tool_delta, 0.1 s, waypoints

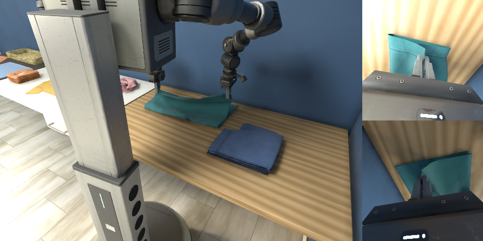R 255 535 1110, 7 99 12, -52 14 -84, 3. L -153 570 1272, 0 100 0, 53 0 85, 4. Base. Camera 1460, -1 53 85, 100 1 0

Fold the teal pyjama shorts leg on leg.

R501490512500500500501 L500506506500500500501 B500500500
